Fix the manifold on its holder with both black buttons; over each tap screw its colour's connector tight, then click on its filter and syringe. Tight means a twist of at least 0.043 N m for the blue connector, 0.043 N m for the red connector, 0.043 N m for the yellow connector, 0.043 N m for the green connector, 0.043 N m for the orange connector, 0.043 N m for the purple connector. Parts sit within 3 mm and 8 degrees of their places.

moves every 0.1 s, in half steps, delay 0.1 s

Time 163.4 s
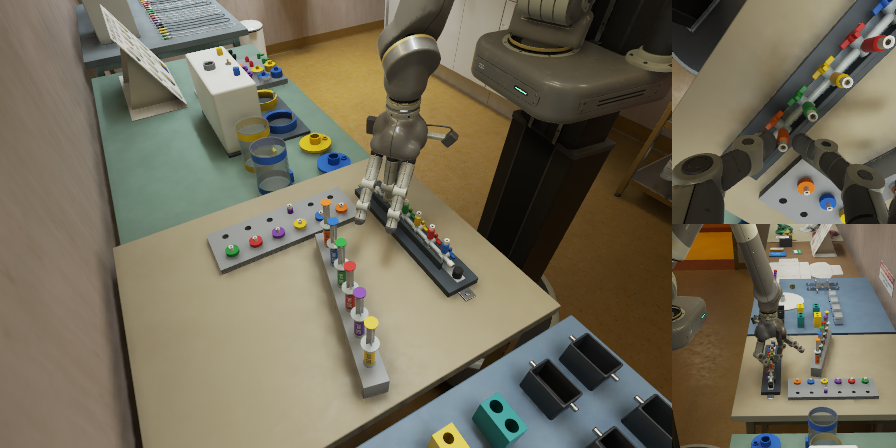C545 R527630405500600500460500408014t500480676i530624657m500518678r470624657e564470420

R500500500500504500500t500501500m500499500
R500500500500508500500t500506497i500498502m500491496r500498502
R500500500500524500500t500511495i500494505m500483493r500493506e506502487
R500500500500546500500t500516493i500493506m500477489r500493506
R500500500500572500500i500492506r500492506
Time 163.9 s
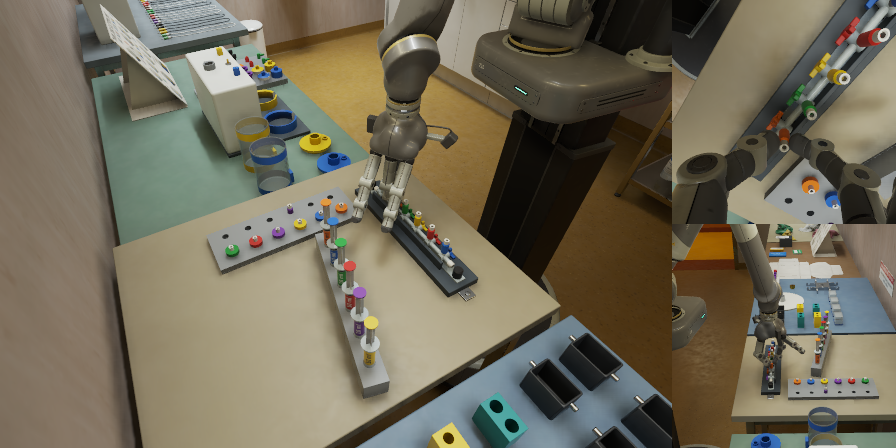C545 R527630405500600500447500415007t500484676i530621660m500514678r470621661e565470418

R500500500500592500500i500492506r500492506
R500500500500600500500i500492506m500478490r500492506
R499500502500602500500i500492505r500492505
R499500502500602500500i500492505r500492505e524510468
R501500503500600500500i500492505r500492505
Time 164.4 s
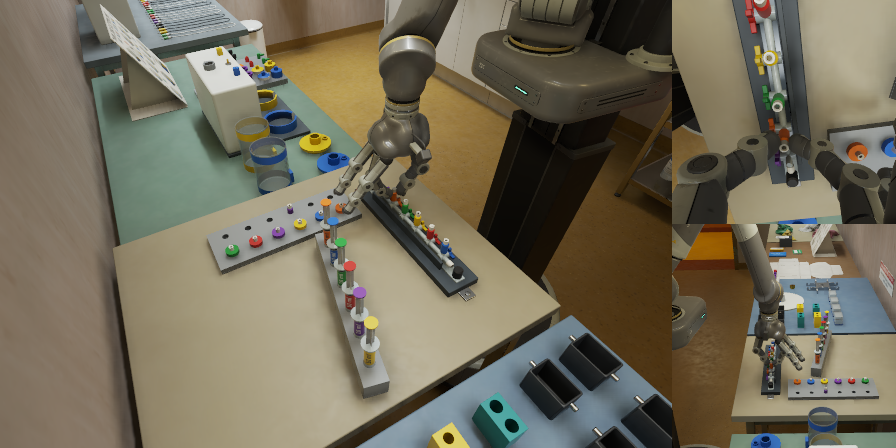C545 R527630405500600500402500481007t500484676i530610668m500514678r470610668e569472411

R502500501500600500500i500492505r500492505
R501500503500602500500
R499500502500602500500e529516459
R502500501500600500500
R502500501502600501500
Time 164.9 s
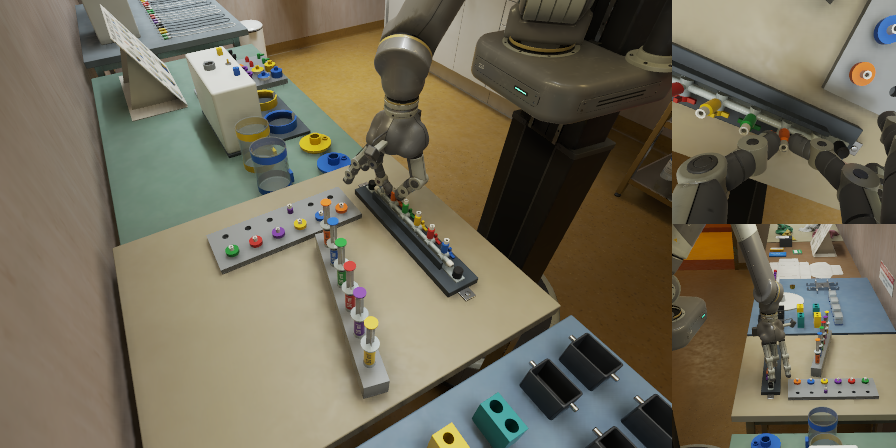C545 R527630406501600500430501572006t500484676i530600675m500514677r470600675e576476401

R502500501502602501500
R502500501500602500500
R502500501500602500500
R502500501500602500500
R503500499500594500500
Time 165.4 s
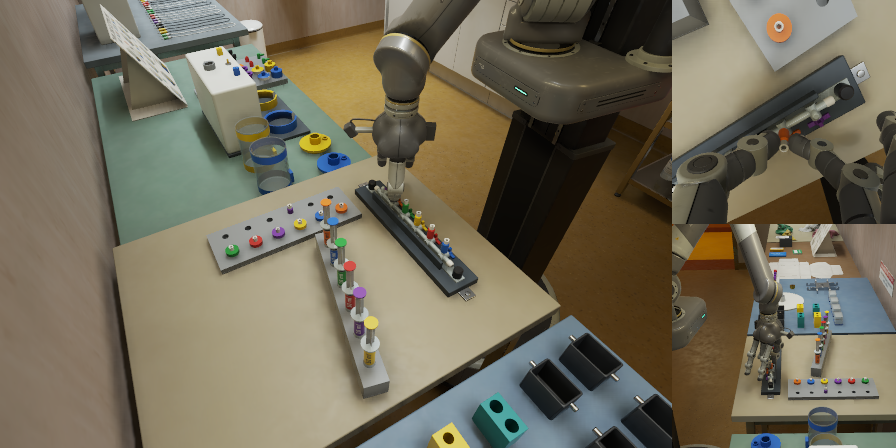C545 R527631406500600500532500595006t500484676i530600675m500514678r470600675e586484388

R503500499500556500500
R502500501500518500500
hold
hold
R502500501502496501500t500508497m500489496
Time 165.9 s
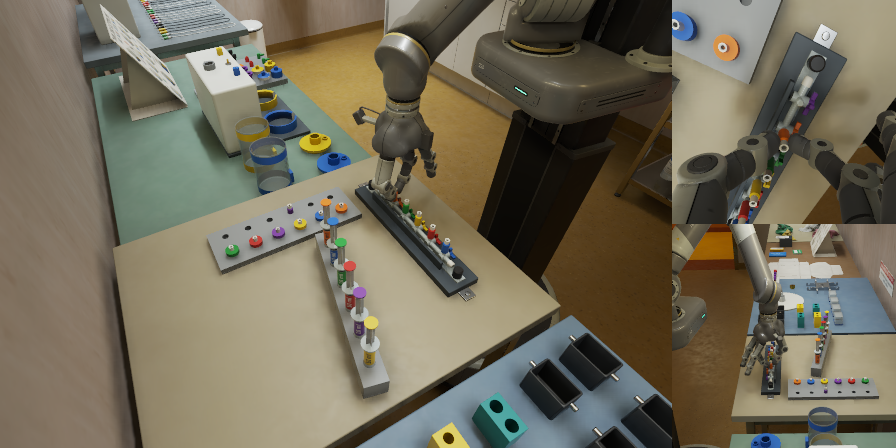C545 R527631406500600499564501577006t500484676i530600675m500514678r470599675e588486385

R502498501500492500500t500501500m500499500
R502492501500470500500t500498500m500501500e498488511
R499488502500444500500t500497500m500503500
R499488502500422500500
R499492502500406500500m500502500
